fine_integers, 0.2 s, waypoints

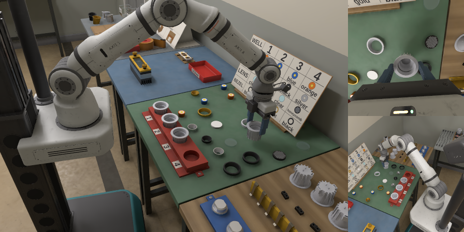R 689 -145 88, 1 0 -100, 18 -98 1, 66. Base. Camera 208 -900 727, 18 80 -58, 98 -22 1
68890,-14482,8775,31243,2852,147,6628,0,0,0

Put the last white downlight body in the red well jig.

54652,-16967,11668,31254,2803,82,6065,4,0,1
